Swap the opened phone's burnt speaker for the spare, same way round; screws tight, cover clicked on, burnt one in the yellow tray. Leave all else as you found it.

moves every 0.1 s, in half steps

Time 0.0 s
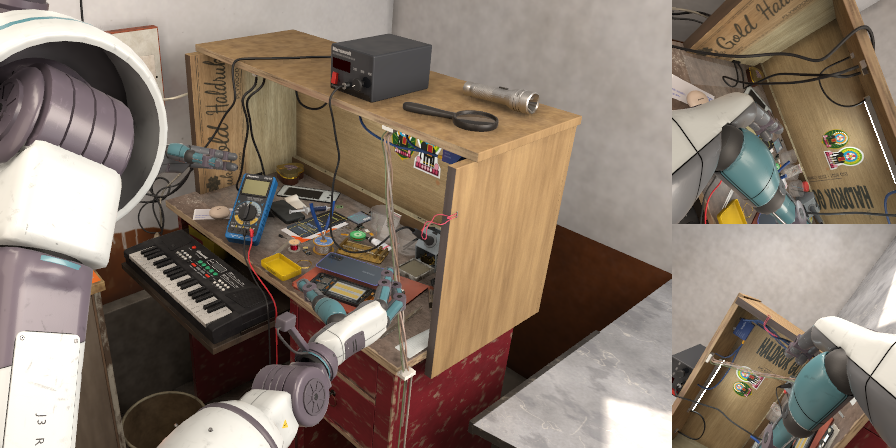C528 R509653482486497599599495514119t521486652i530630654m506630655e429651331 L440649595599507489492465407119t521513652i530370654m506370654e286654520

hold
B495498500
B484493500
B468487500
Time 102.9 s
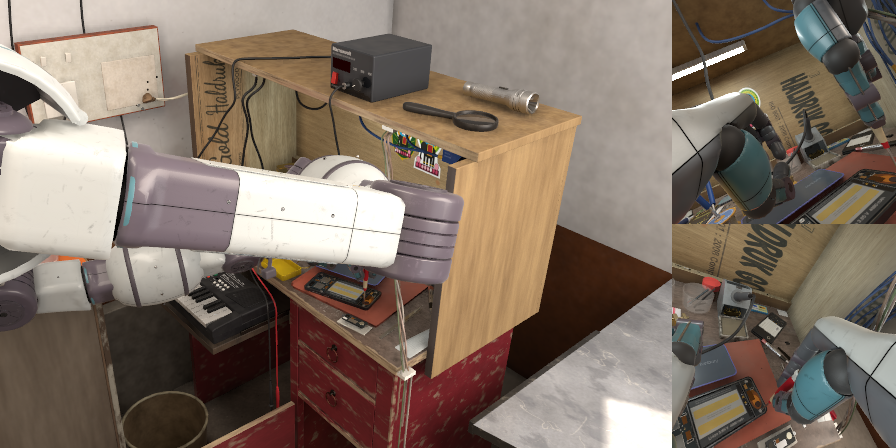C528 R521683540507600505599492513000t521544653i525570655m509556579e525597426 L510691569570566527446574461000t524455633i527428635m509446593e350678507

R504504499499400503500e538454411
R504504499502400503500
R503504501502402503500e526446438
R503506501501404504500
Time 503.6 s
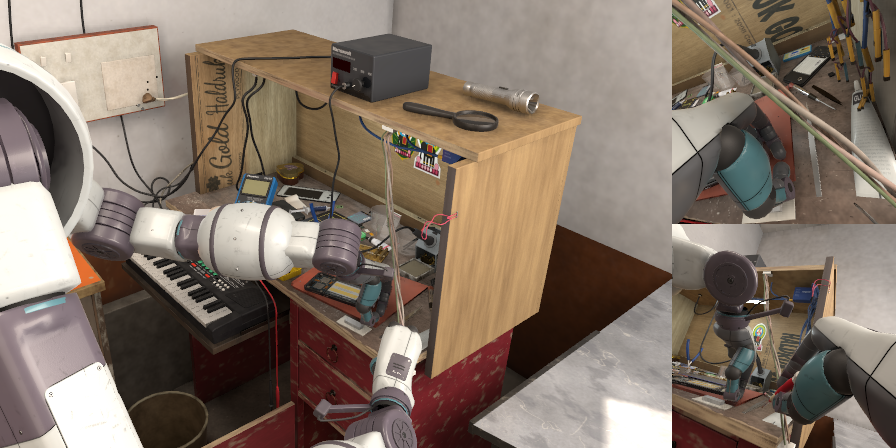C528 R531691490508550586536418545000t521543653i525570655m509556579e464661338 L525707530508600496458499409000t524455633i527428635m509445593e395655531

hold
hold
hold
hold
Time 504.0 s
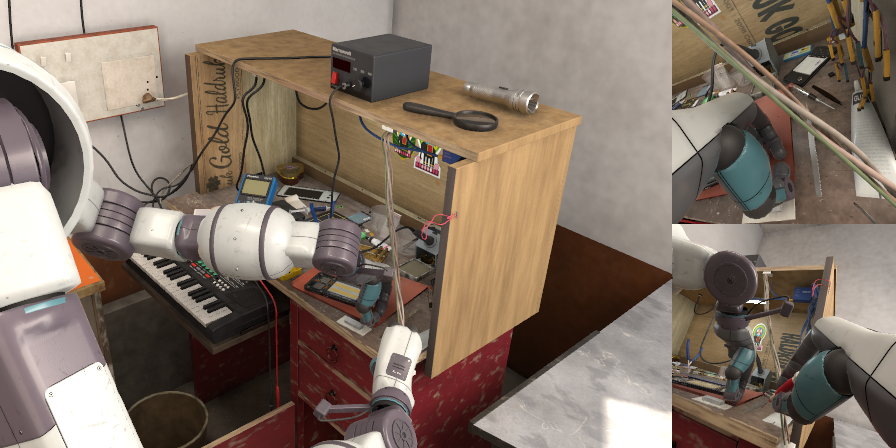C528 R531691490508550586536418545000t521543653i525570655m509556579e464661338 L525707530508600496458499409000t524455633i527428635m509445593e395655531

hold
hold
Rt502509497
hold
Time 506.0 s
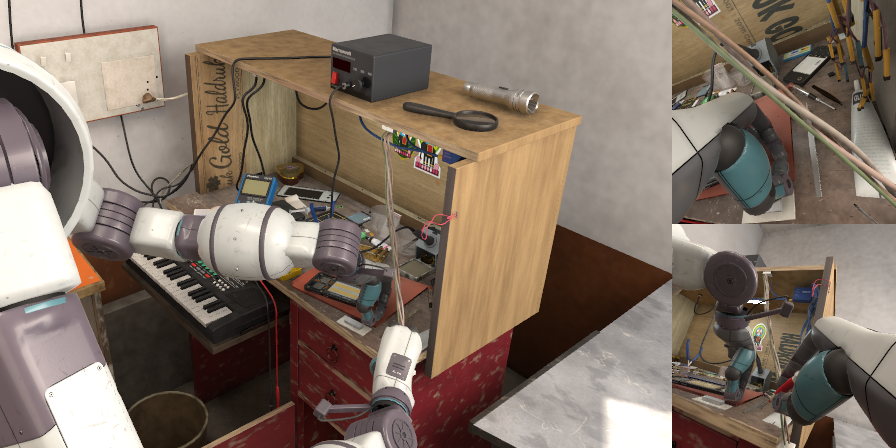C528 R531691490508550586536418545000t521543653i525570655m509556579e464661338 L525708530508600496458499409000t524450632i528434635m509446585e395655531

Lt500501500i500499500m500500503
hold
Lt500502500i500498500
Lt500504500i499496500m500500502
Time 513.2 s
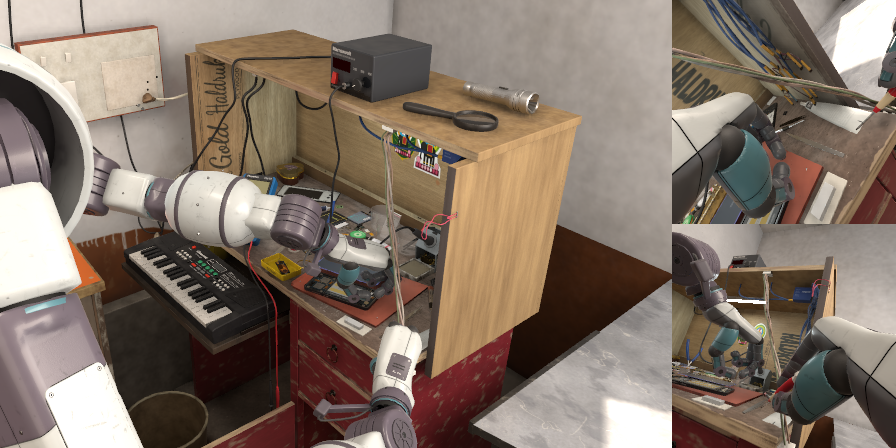C528 R531691490508550586536418545000t522543653i525570655m509556579e464661338 L522697533514598514405517475000t524455634i527429635m509445593e379643553

L495512489477458512500e529520467
L499510496485450503500e523530459
L502508499490446499500e524534453
L503510501492444498500e527536447
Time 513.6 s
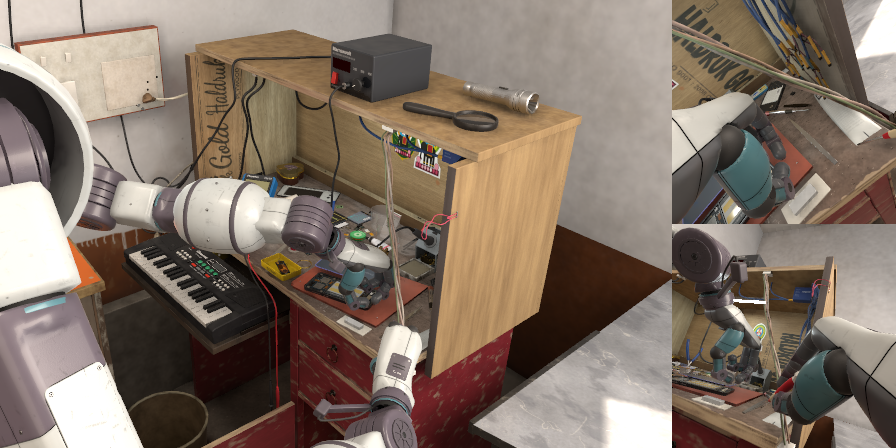C528 R531691490508550586536418545000t522543653i525570655m509556579e464661338 L521699531506600504417508444000t524455634i527429635m509445593e384649546

L503510501492444498500e531532444
L503508501492444498500e533528445
L501512502492444498500e536526446
L502512503493444500500e541514457
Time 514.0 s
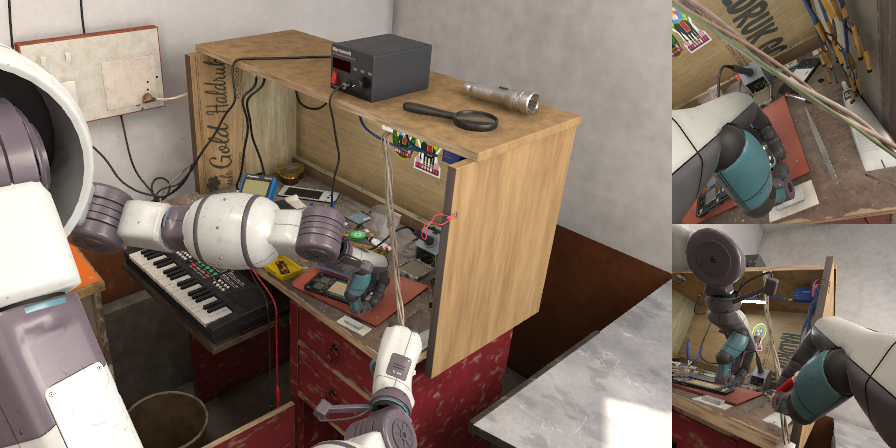C528 R531691490508550586536418545000t522543653i525570655m509556579e464661338 L521702530507600499445503416000t524455634i527429635m509445593e389655535

L504512502494452499500e538506466
L503514501497472499500
L503514501
L501508502
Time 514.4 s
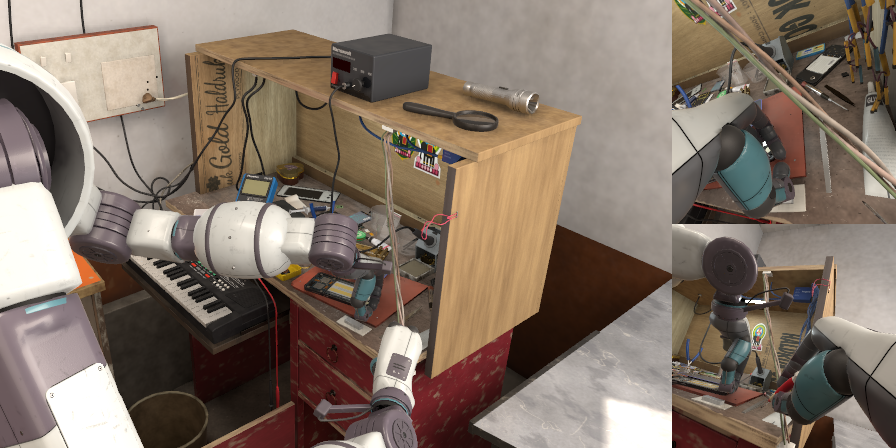C528 R531691490508550586536418545000t522543653i525570655m509556579e464661338 L521704531507600497465500406000t524455634i527429635m509445593e394656530

hold
hold
hold
L509500499
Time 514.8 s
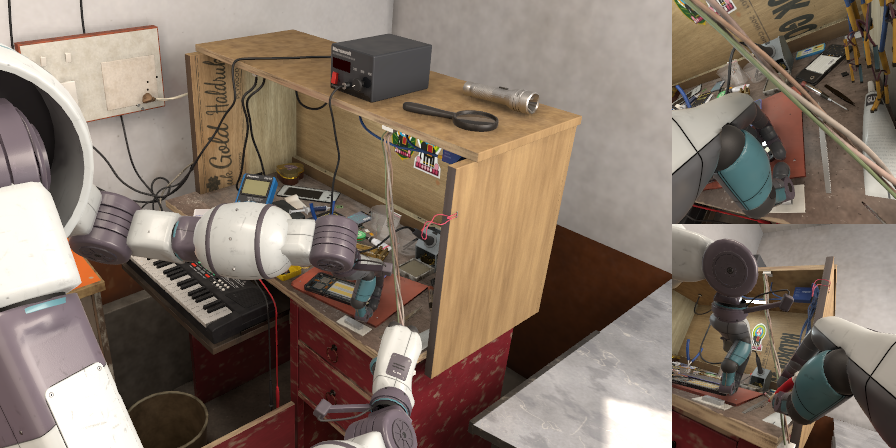C528 R531691490508550586536418545000t522543653i525570655m509556579e464661338 L521705531507600497465500406000t524455634i527429635m509445593e394656530

L516500499
L521500499
L519502497
L513504498
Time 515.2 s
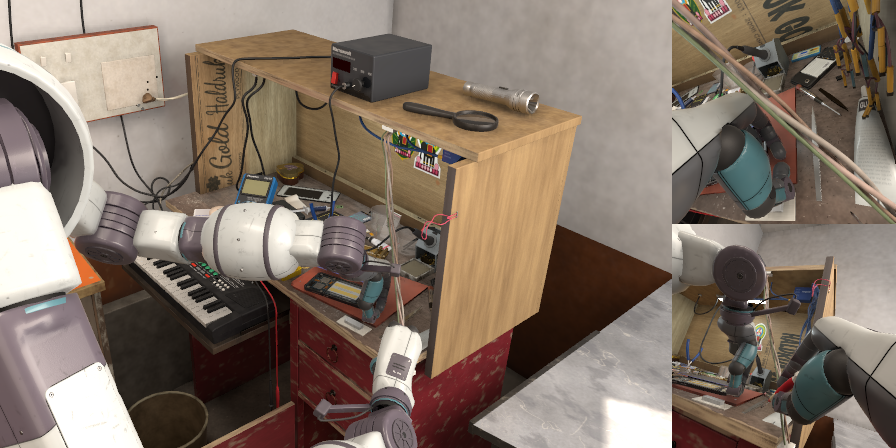C528 R531691490508550586536418545000t522543653i525570655m509556579e464661338 L525705530507600497465500406000t524455634i527429635m509445593e397655529

L504504499
L500504500
L500502500
hold
hold
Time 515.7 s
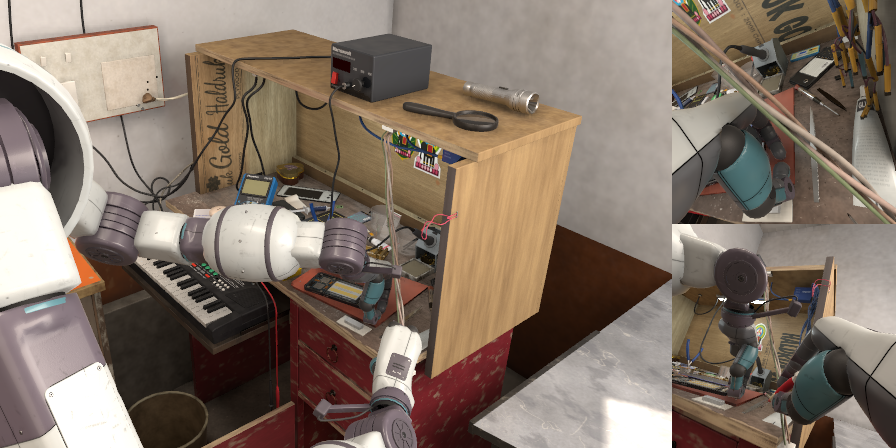C528 R531691490508550586536418545000t522543653i525570655m509556579e464661338 L525706530507600497465500406000t524455634i527429635m509445593e398655528

hold
L500504500
L500506500
Rt500509497 L500506500
L500504500
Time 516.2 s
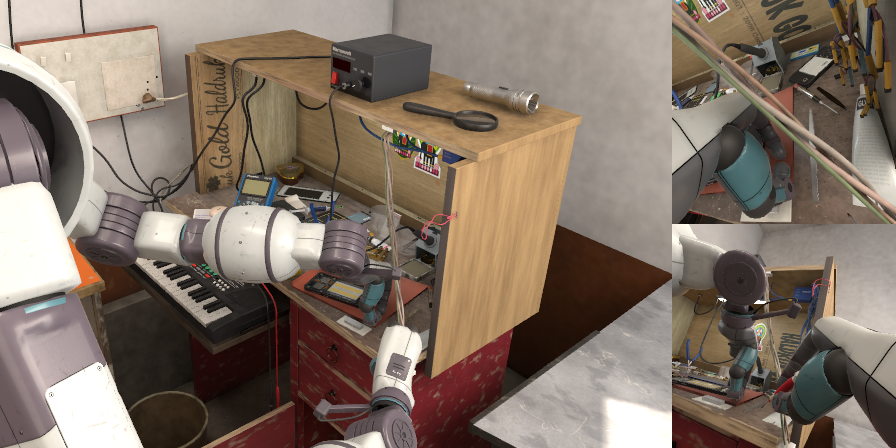C528 R531691490508550586536418545000t522543653i525570655m509556579e464661338 L525707530507600497465500406000t524455634i527429635m509445593e398655528

L500504500
L500504500
L500504500
hold
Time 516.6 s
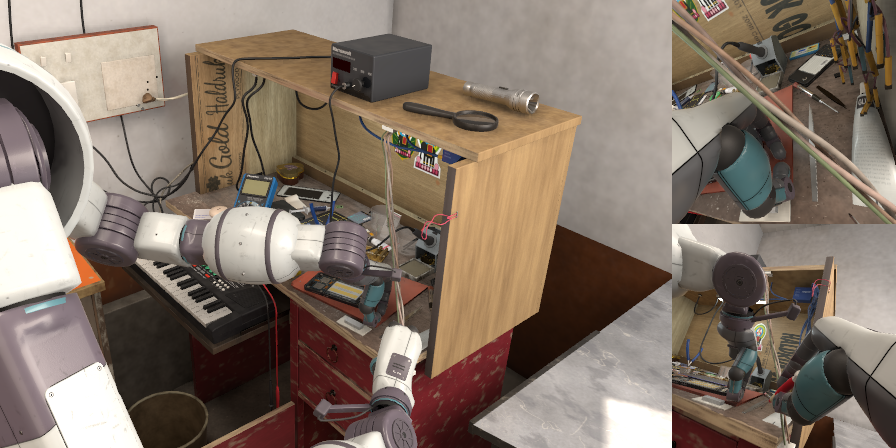C528 R531691490508550586536418545000t521543653i525570655m509556579e464661338 L525707530507600497465500406000t524455633i527429635m509445593e398656528

L500504500
L500500500
hold
hold
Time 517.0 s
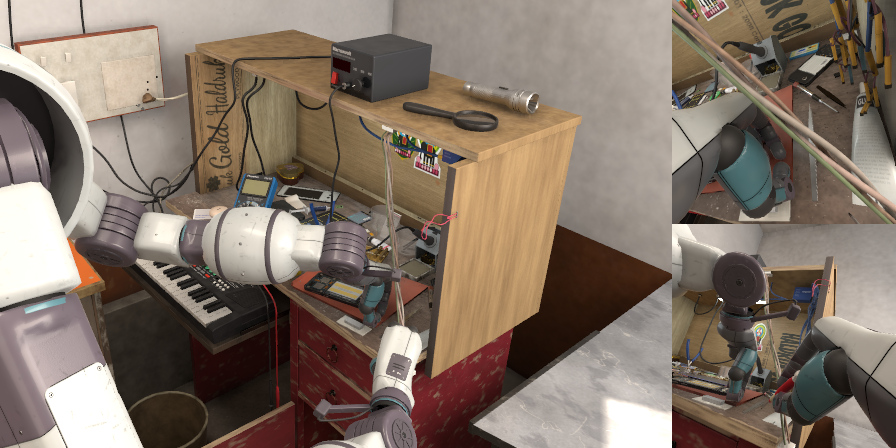C528 R531691490508550586536418545000t521543653i525570655m509556579e464661338 L525707530507600497465500406000t524455633i527429635m509445593e398656528

hold
hold
Lt501501500
hold
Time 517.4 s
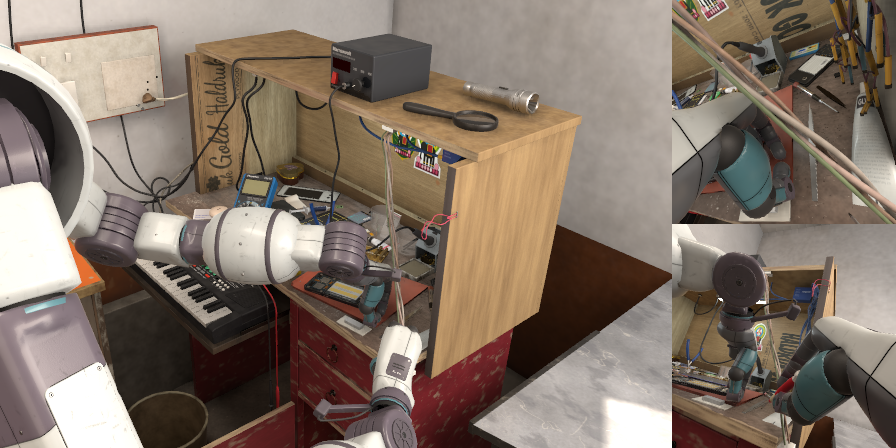C528 R531691490508550586536418545000t521543653i525570655m509556579e464661338 L525707530507600497465500406000t524455633i527429635m509445593e398656528

hold
hold
Lt500499500
Lt500495500i501504501
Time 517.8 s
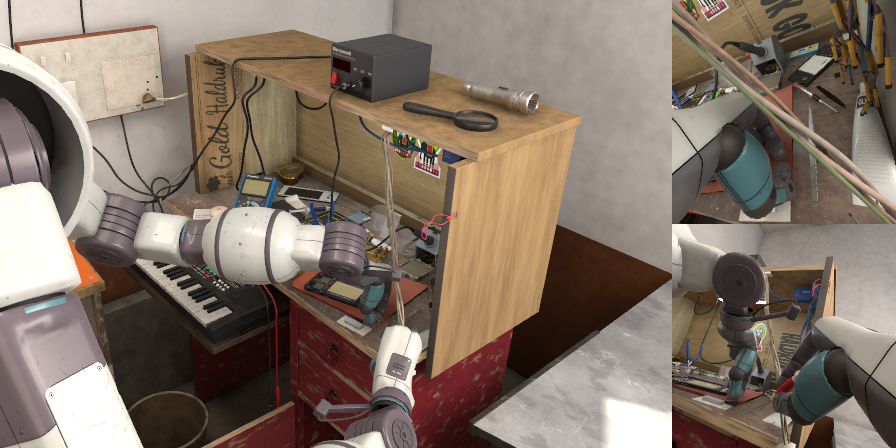C528 R531691490508550586536418545000t521543653i525570655m509556579e464661338 L525707530507600497465500406000t525455633i527429635m509445593e398656528

hold
Lt500495500i501505500
Lt500500499i500501499
Lt500498498i500503498m500500497
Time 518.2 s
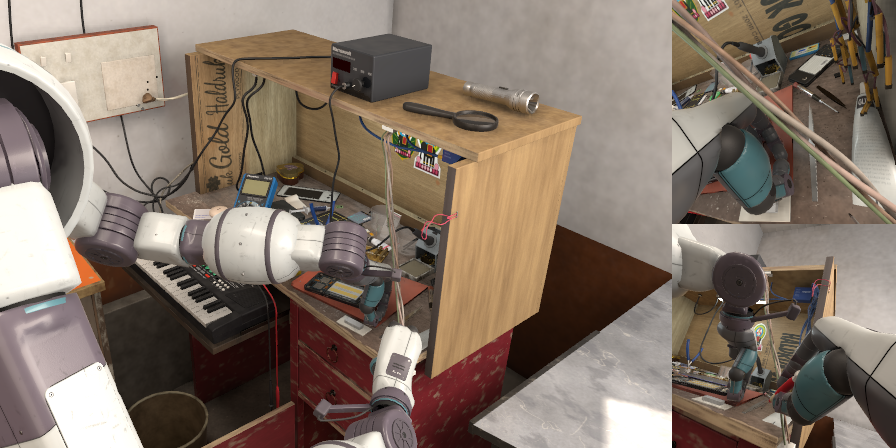C528 R531691490508550586536418545000t521543653i525570655m509556579e464661338 L525707530507600497465500406000t524451633i528433635m509445593e398656528

Lt500498499m500501496
Rt502509498i501492498 Lm500501496
Lm500500496
Lt500498499m500500496
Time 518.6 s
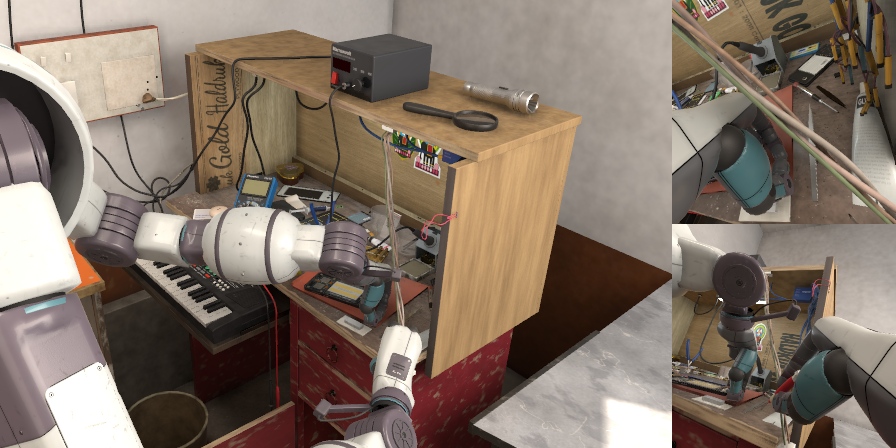C528 R531691490508550586536418545000t521543653i524570655m509556579e464661338 L525707530507600497465500406000t524450633i528434635m509446587e398656528

Lm500500496
Lm500500497
L500498500
L500496500
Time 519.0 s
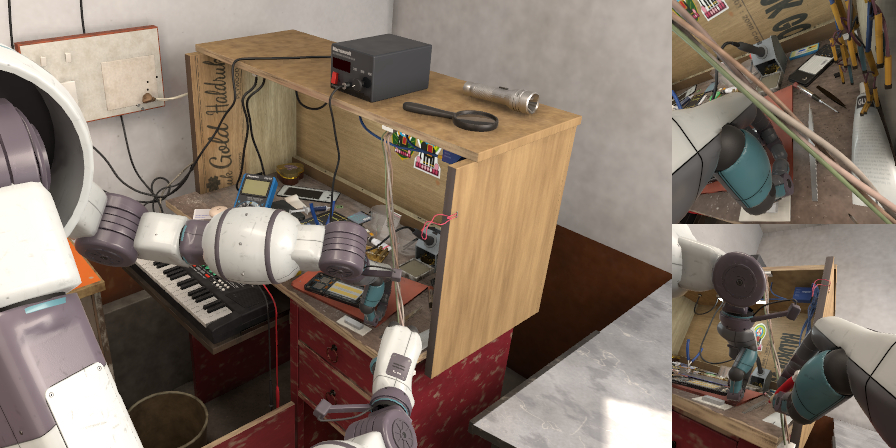C528 R531691490508550586536418545000t521543653i524570655m509556579e464661338 L525707530507600497465500406000t524450633i528434635m509446584e398656528

L500494500
L500492500
L500490500
L500490500
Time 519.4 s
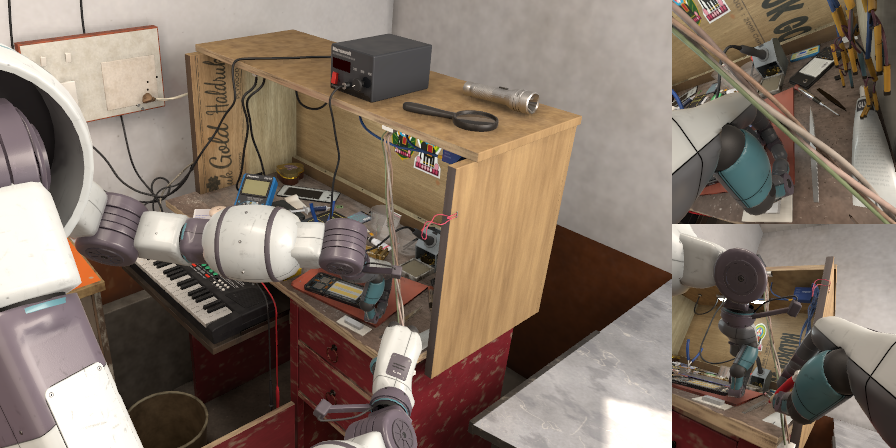C528 R531691490508550586536418545000t521543653i524570655m509556579e464661338 L525706530507600497465500406000t524450633i528434635m509446584e398655528

L494492499499496496500
L489494498499492491500
L483496496498488487500
L481498496497484485500
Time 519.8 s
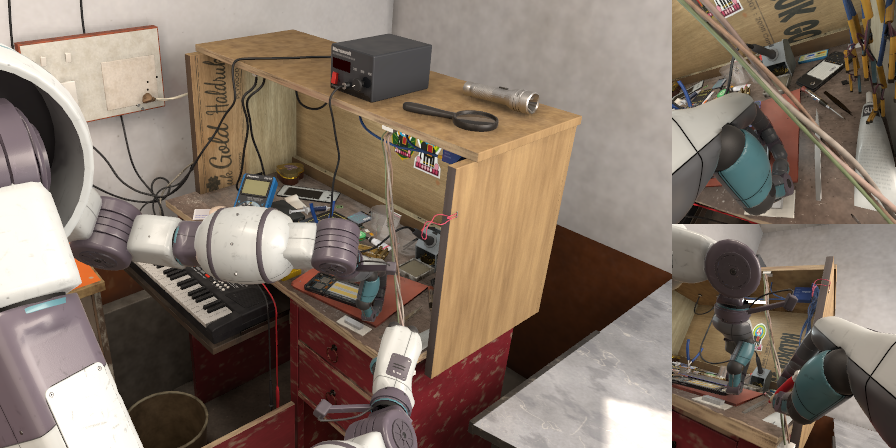C528 R531691490508550586536418545000t521543653i524570655m509556579e464661338 L524704530513599497469501405000t524450633i528434635m509446584e395657527

L478500495497484485500
L478502495497484485500
L481500496499484484500
L480500494498484482500
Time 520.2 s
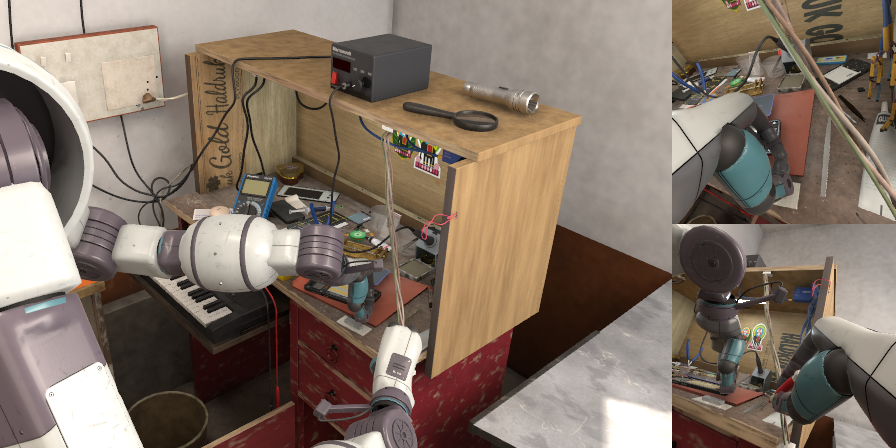C528 R531691490507550586536418545000t521543653i524570655m509556579e464661338 L520704529526597498482502402000t524450633i528434635m509446584e388662525

L480500494498484482500
L478502495499484484500e469518489
L480502494499484484500e472516490
L480502494498484482500
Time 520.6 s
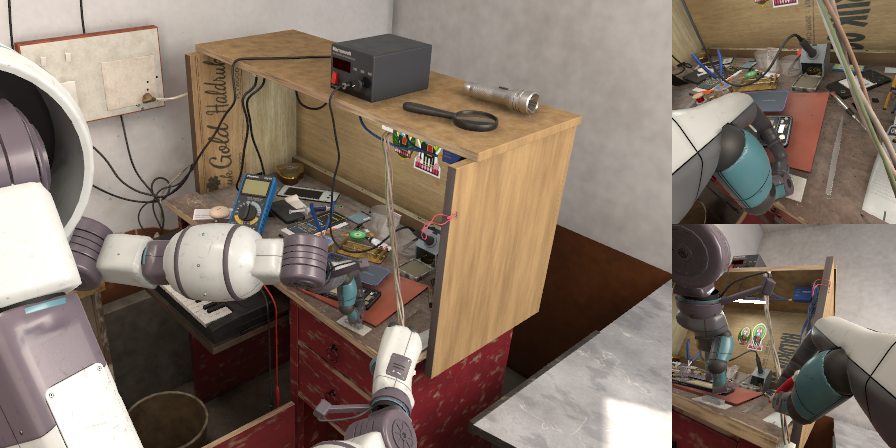C528 R531691490508550586536418545000t521543653i524570655m509556579e464661338 L516704528536593500492503400000t524450633i528434635m509446584e381666522

L480500494498484482500
L480500494496484483500
L481500493499482484500
L484502494502482482500
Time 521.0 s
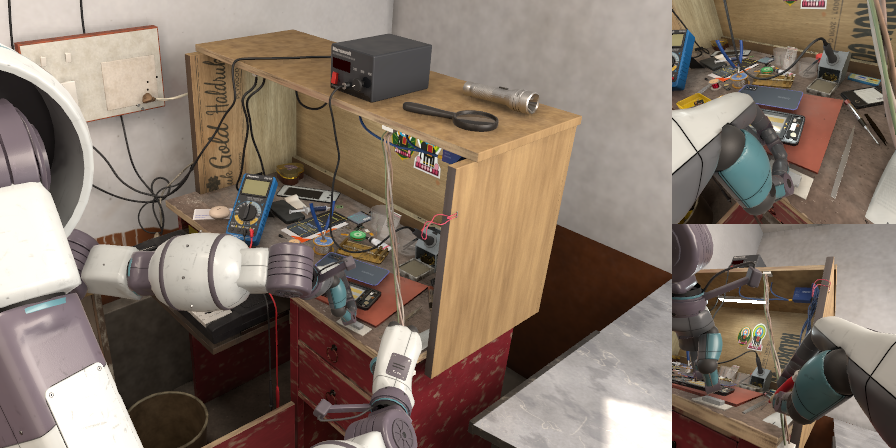C528 R531691490508550586536418545000t521543653i524570655m509556579e464661338 L512703527547588503505501400000t524450633i528434635m509446584e375670518

L488504493506482477500
L493504497510480472500e481516471
L497504495512478471500
L499504496515476471500
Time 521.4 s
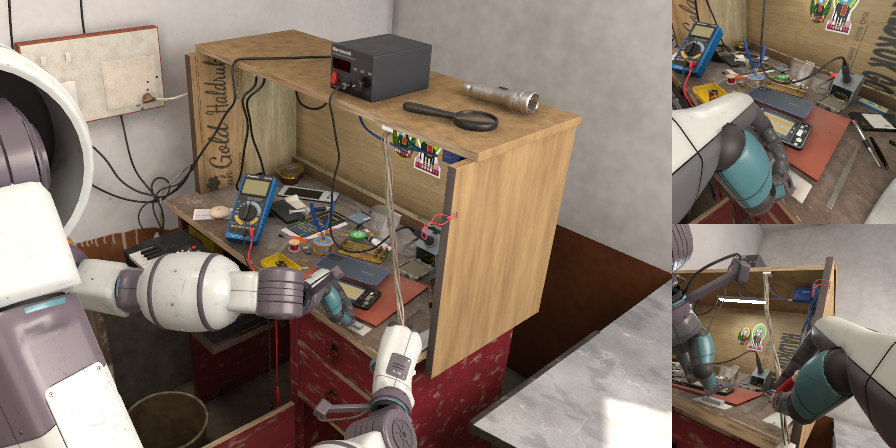C528 R531691490508550586536418545000t521543653i524570655m509556579e464661338 L511703527563576517521505402000t524450633i528434635m509446584e371673512

L498506497515476471500
L499504496515478471500e502512466
L498504497514478470500
L499506498514476470500
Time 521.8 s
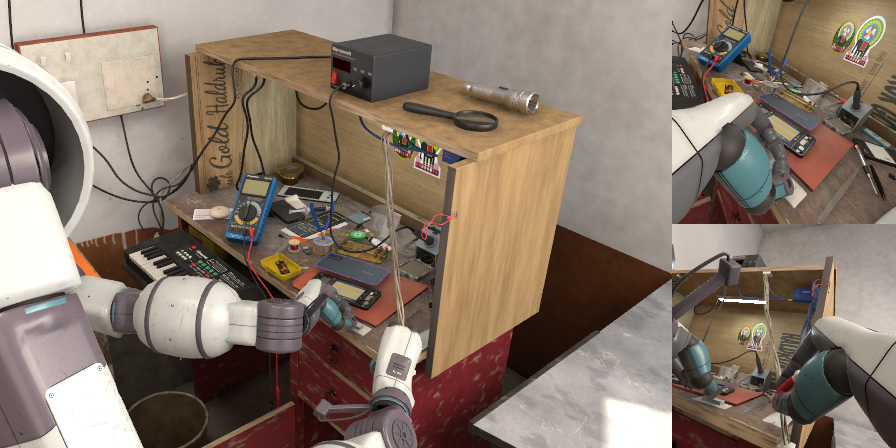C528 R531691490508550586536418545000t521543653i524570655m509556579e464661338 L511703527572559535538508408000t524450633i528434635m509446584e371676505

L501506497514476470500
L501506494515478471500e523504466
L499506496515478471500
L501504497515478471500
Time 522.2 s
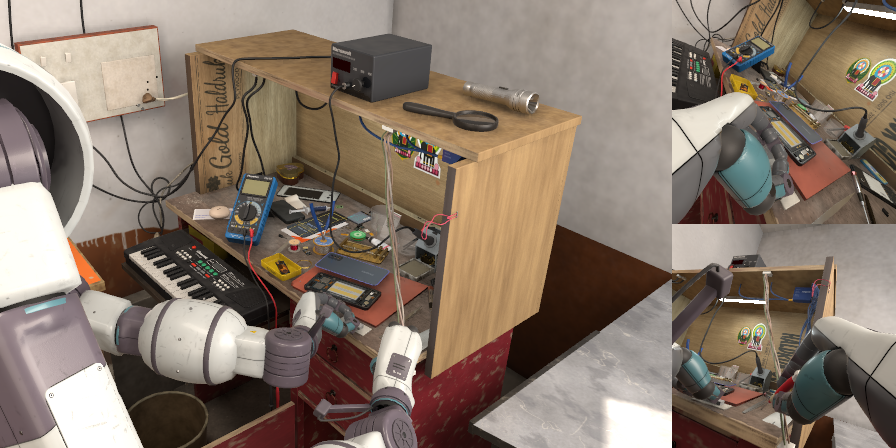C528 R531691490508550586536418545000t521543653i524570655m509556579e464661338 L512703527576540552553507416000t524450633i528434635m509446584e375677497

L501502497509484480500
L500500500503492491500
hold
hold
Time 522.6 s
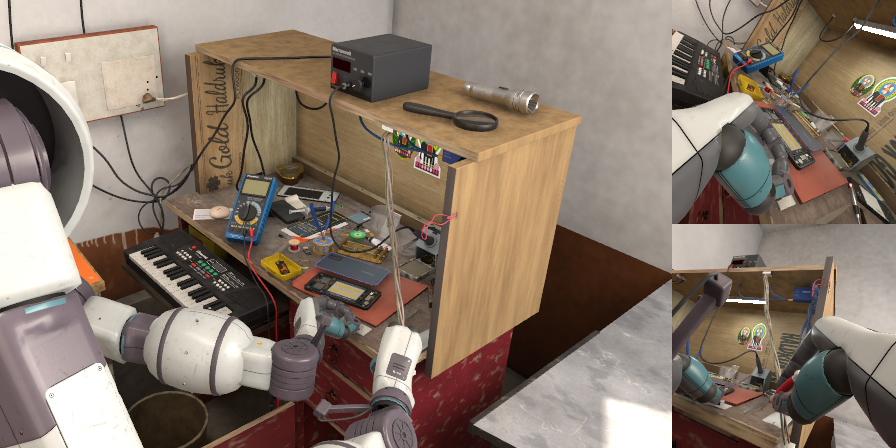C528 R531691490508550586536418545000t521543653i524570655m509556579e464661338 L512703527576533557558506419000t524450633i528434635m509446584e378677494

hold
L500502500
L500504500
L500504500
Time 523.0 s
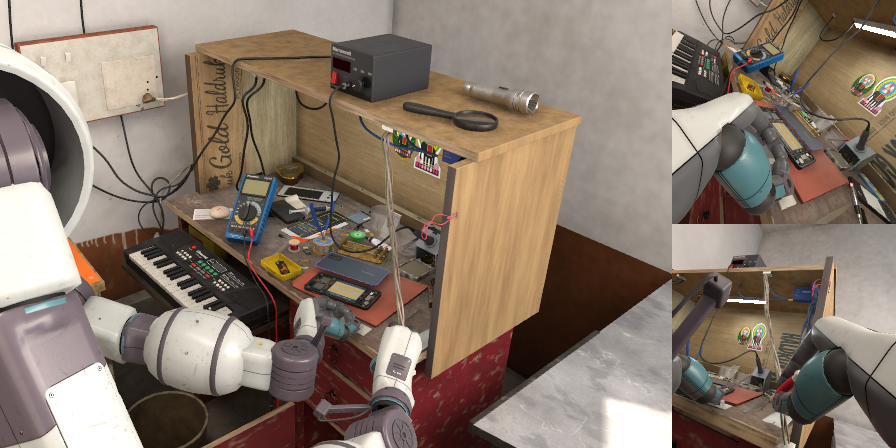C528 R531691490508550586536418545000t521543653i524570655m509556579e464661338 L512704527575533557558506419000t524450633i528434635m509446584e378677494

L500504500
L500504500
L500504500
L500504500
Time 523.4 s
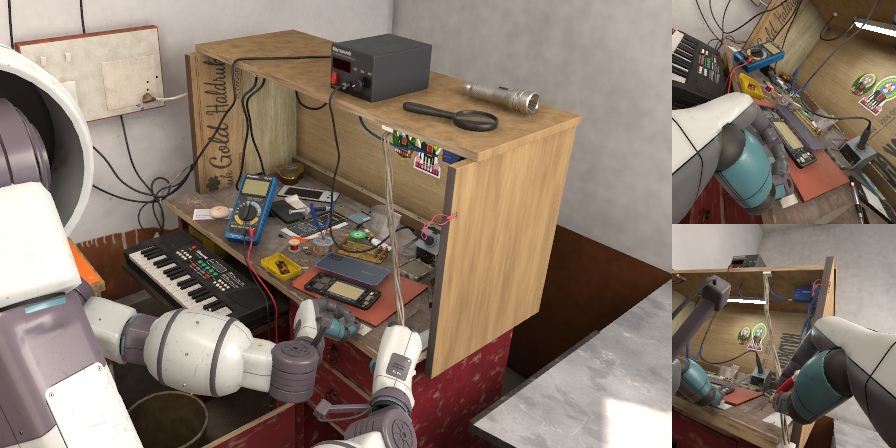C528 R531691490508550586536418545000t521543653i524570655m509556579e464661338 L512704527575533557558506419000t524450633i528434635m509446584e378677494

hold
L500502500
L500502500
hold
L500502500
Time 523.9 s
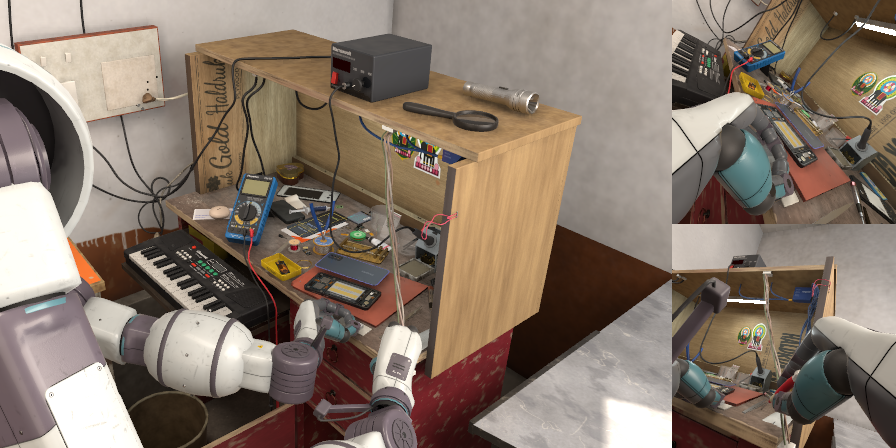C528 R531691490508550586536418545000t521543653i524570655m509556579e464661338 L512705527575533557558506419000t524450633i528434635m509446584e378677493

L500502500
hold
L500504500
Lt500499499
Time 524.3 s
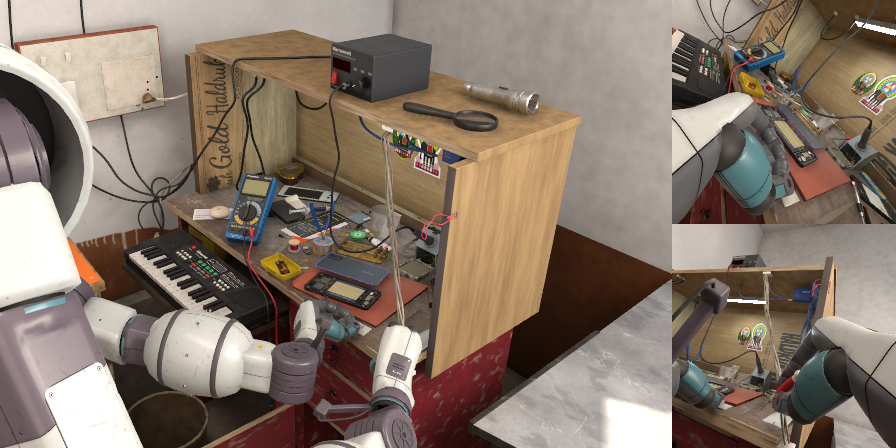C528 R531691490508550586536418545000t521543653i524570655m509556579e464661338 L512705527575533557558506419000t525450633i528434635m509446584e378677493

L500500500i500502500m500500501
hold
hold
hold
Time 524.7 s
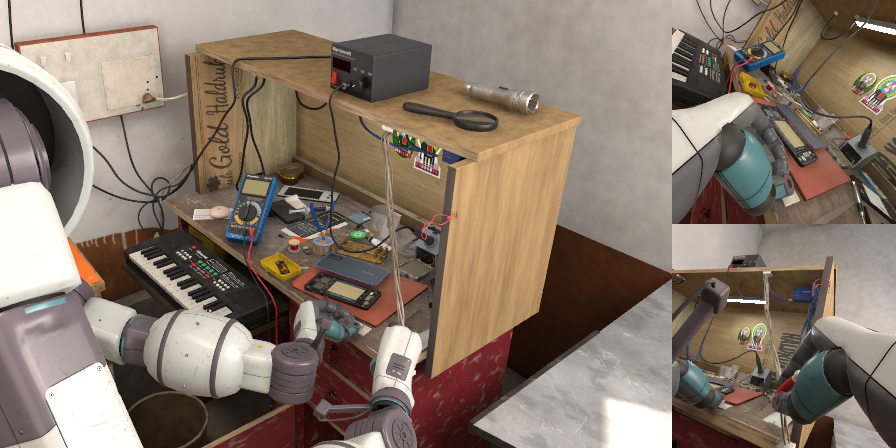C528 R531691490508550586536418545000t521543653i524570655m509556579e464661338 L512705527575533557558506419000t525451633i528434636m509446585e378677493

hold
hold
Lt500499500i500501499m500500501
Lt500501500i500498499m500500503
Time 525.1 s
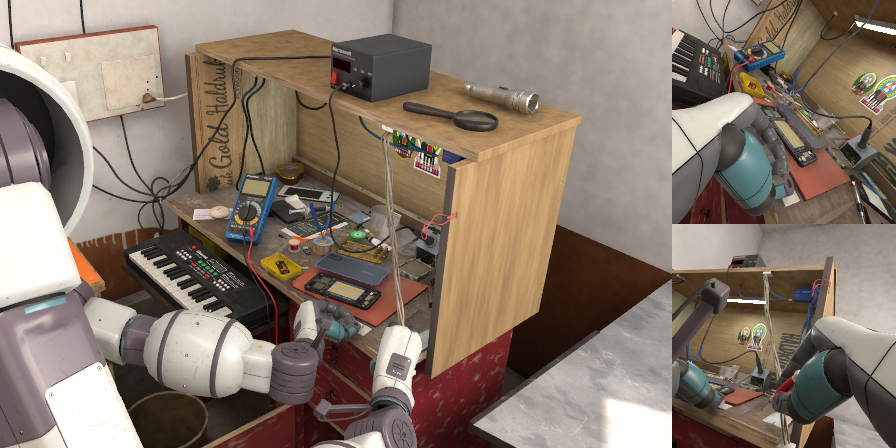C528 R531691490508550586536418545000t521543653i524570655m509556579e464661338 L512705527575533557558506419000t524451633i528434636m509446585e378677493

Lt500504501i500495500m500498505
Lt499505501i499494500m500499505
Lm500500505
Lt499504500
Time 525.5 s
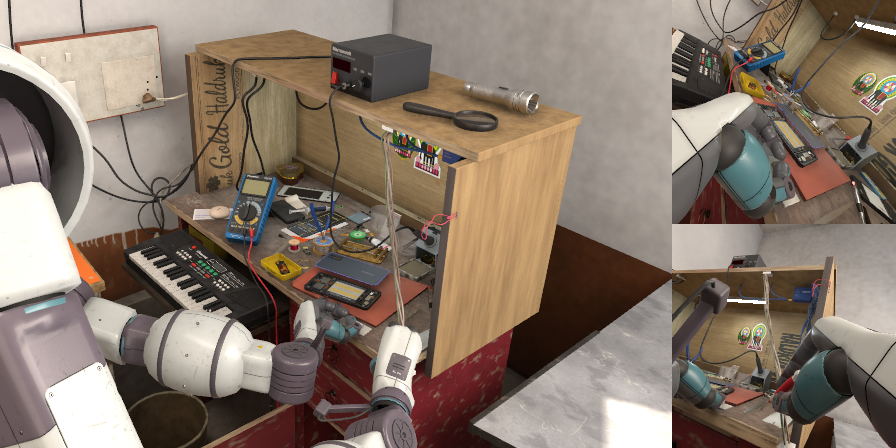C528 R531691490508550586536418545000t521543653i524570655m509556579e464661338 L512705527575533557558506419000t524454633i527428635m509445591e378677493

hold
hold
Lt500502501
hold
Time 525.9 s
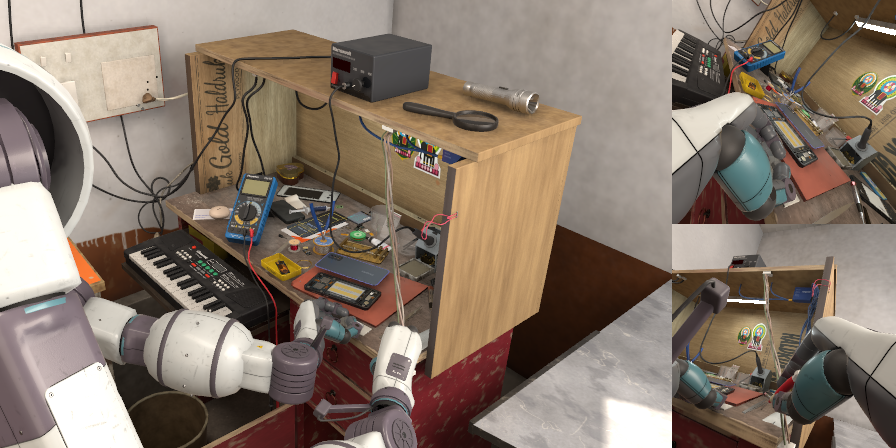C528 R531691490508550586536418545000t521543653i524570655m509556579e464661338 L512705527575533557558506419000t524456633i527427635m509445593e378677493

hold
hold
Lt499500500
hold
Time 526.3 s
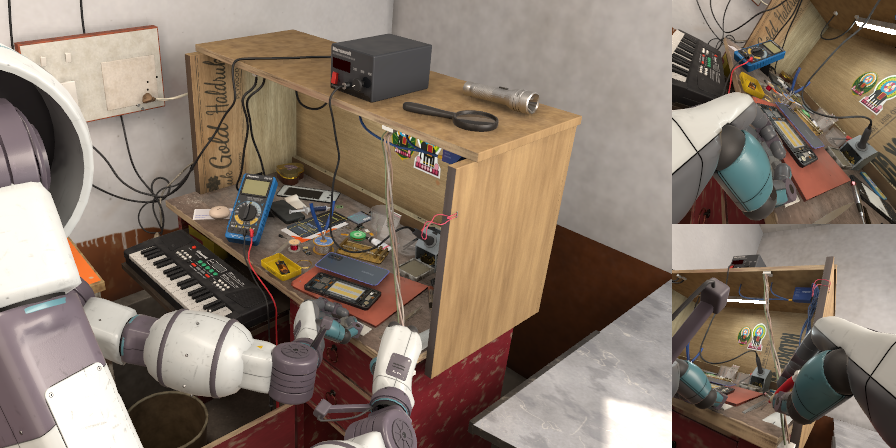C528 R531691490508550586536418545000t521543653i524570655m509556579e464661338 L512705527575533557558506419001t525457633i527427635m509445593e378677493

L500500500
L500498500t499499500
L497496499
Lt499499500
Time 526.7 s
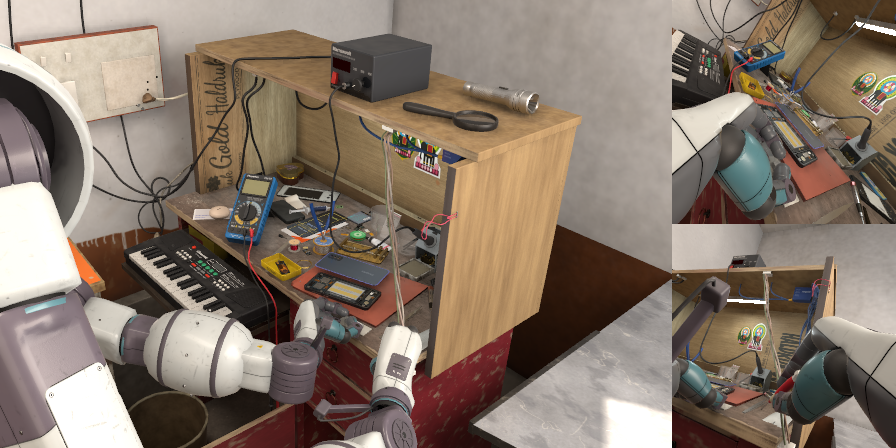C528 R531691490508550586536418545000t521543653i524570655m509556579e464661338 L511705527575533557558506419000t524457633i527427635m509445593e378677493

L496496498
L494494494t500499500
L493492493t501500500
L491492494
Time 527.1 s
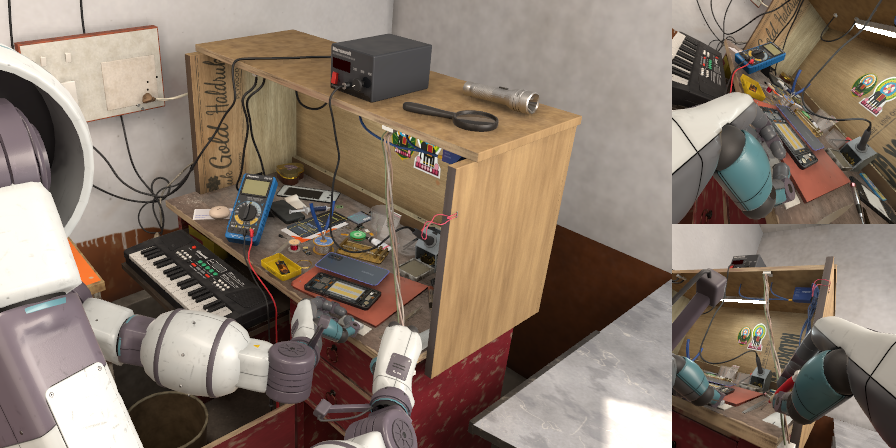C528 R531691490508550586536418545000t521543653i524570655m509556579e464661338 L510704526575533557558506419000t524456633i527427635m509445593e377677493

L491494494498502504500
L493496497493508514500
L497494499486512523500
L498494501484514530500
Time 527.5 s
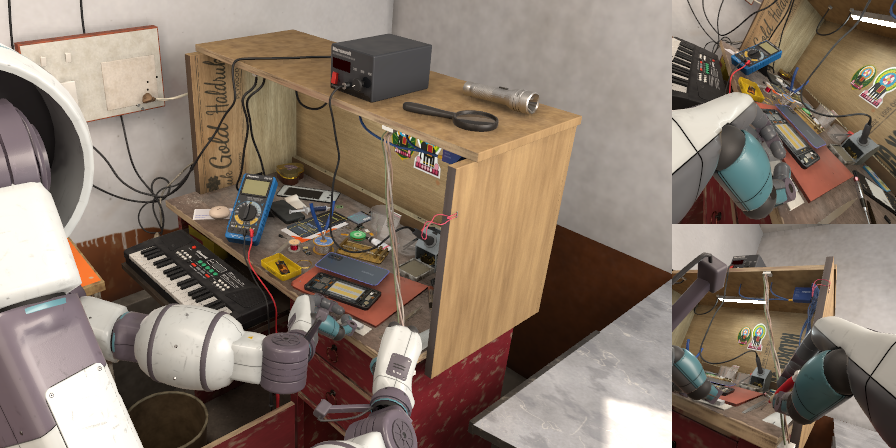C528 R531691490508550586536418545000t521543653i524570655m509556579e464661338 L509703525575542551554507416000t524456633i527427635m509445593e374678494

L497494499484516530500e487498520
L497494499484516530500
L498494501482514528500
L500496500482514528500
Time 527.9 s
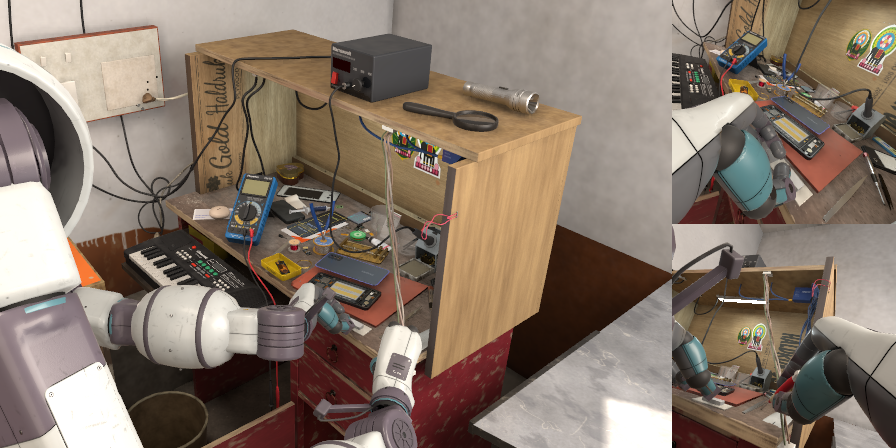C528 R531691490508550586536418545000t521543653i524570655m509556579e464661338 L508703525568563538543507410000t524456633i527427635m509445593e372678498

L498496501484516530500e506492524
L498494501484516530500
L499494503484514530500
L500496500481514529500
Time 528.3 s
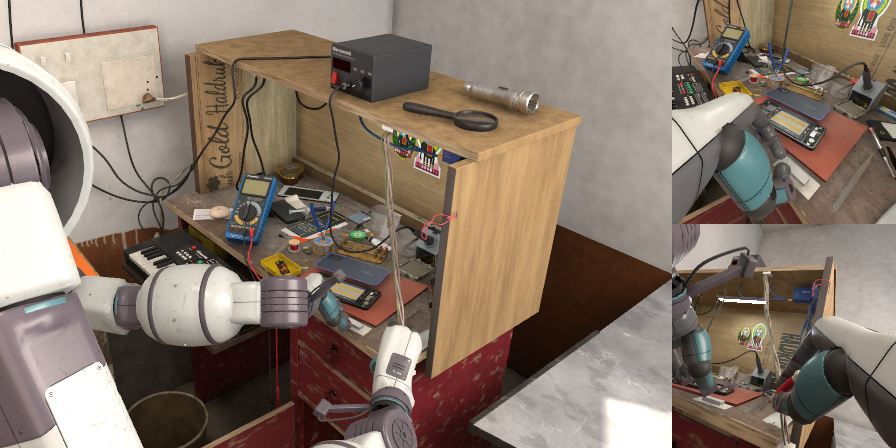C528 R531691490508550586536418545000t521543653i524570655m509556579e464661338 L507703524557579523533504406000t524456633i527427635m509445593e374676502

L502496499485512524500
L502496499493508514500
hold
hold
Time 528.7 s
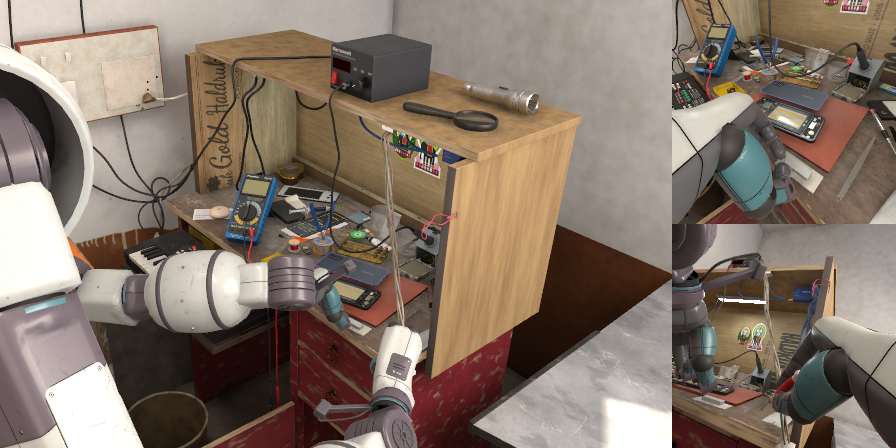C528 R531691490508550586536418545000t521543653i524570655m509556579e464661338 L507702524548587514527501404000t524456633i527427635m509445593e376675503

hold
hold
hold
hold
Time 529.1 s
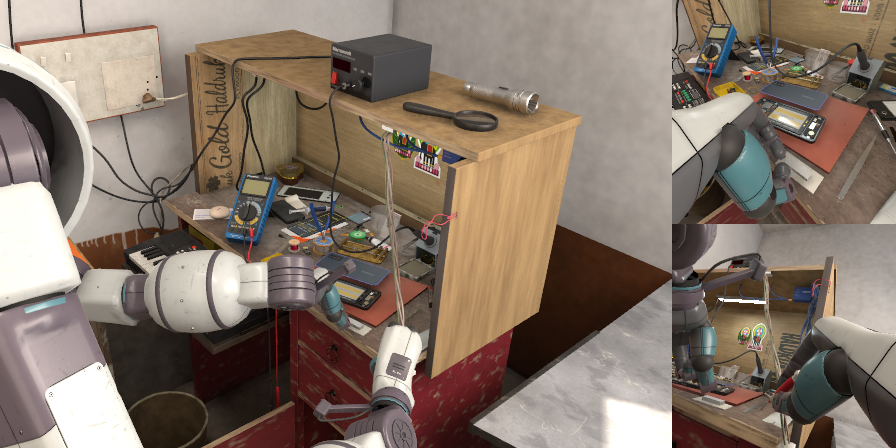C528 R531691490508550586536418545000t521543653i524570655m509556579e464661338 L507702524548586514527501404000t524456633i527427635m509445593e376675503

hold
hold
hold
hold
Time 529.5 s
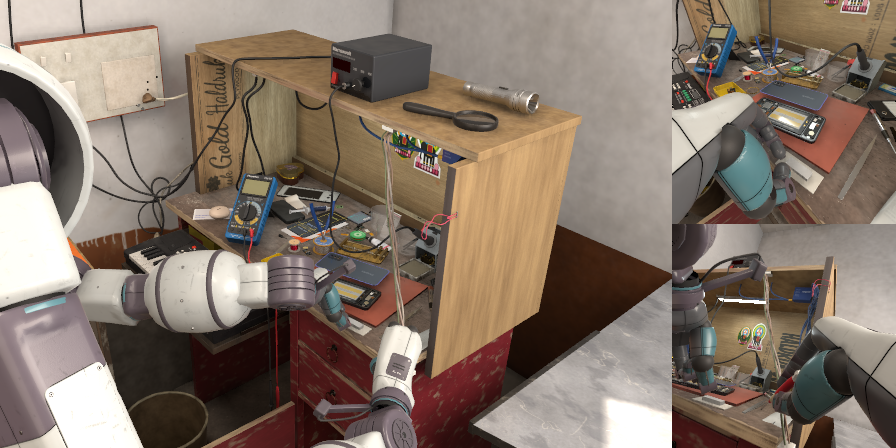C528 R531691490508550586536418545000t521543653i524570655m509556579e464661338 L507702524548586514527501404000t524456633i527427635m509445593e376675503

hold
hold
hold
hold
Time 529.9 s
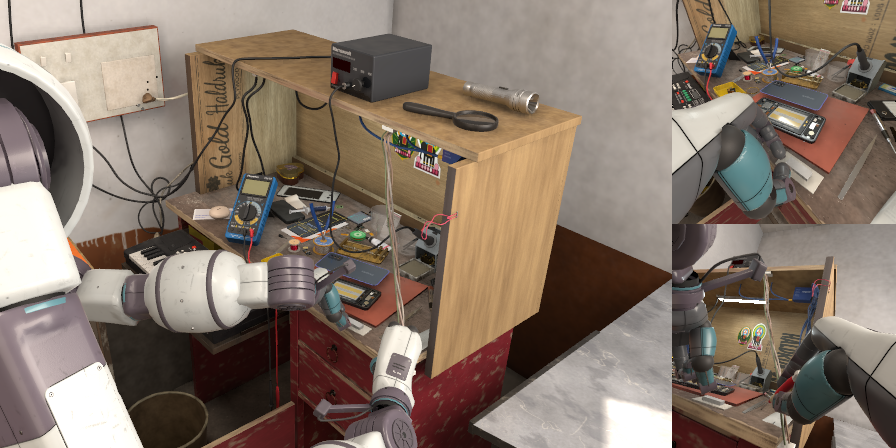C528 R531691490508550586536418545000t521543653i524570655m509556579e464661338 L507702524548586514527501404000t524456633i527427635m509445593e376675503

hold
hold
hold
hold
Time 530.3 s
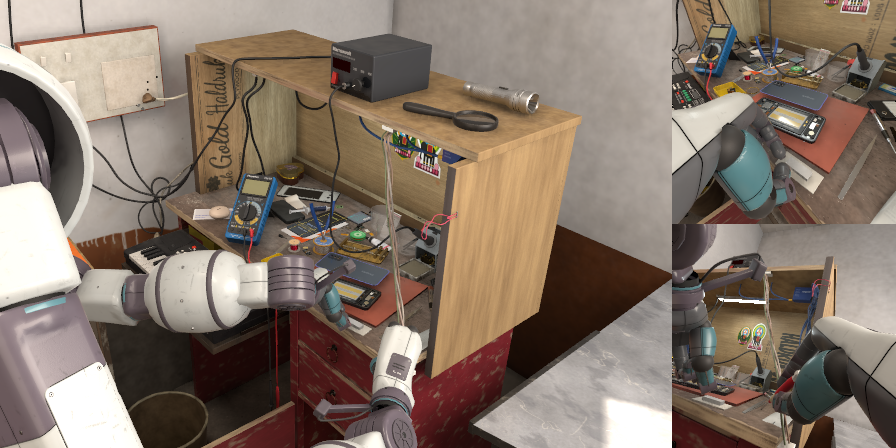C528 R531691490508550586536418545000t521543653i524570655m509556579e464661338 L507702524548586514527501404000t524456633i527427635m509445593e376675503

hold
hold
hold
hold
